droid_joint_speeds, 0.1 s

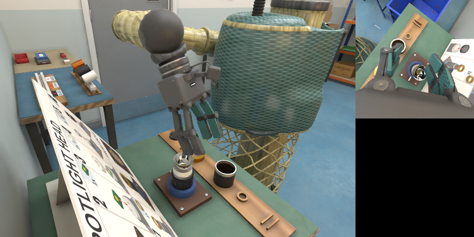R joints 103 -12 97 84 117 70 -32, 457 493 149, -30 39 -87, 79 61 1, 64. Torso joints 457. Camera 615 840 420, -24 -83 -51, -96 26 3

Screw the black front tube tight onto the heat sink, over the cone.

[0.13, -0.15, 0.00, -0.09, -0.01, 0.35, -0.42, 0.43, 0.000]
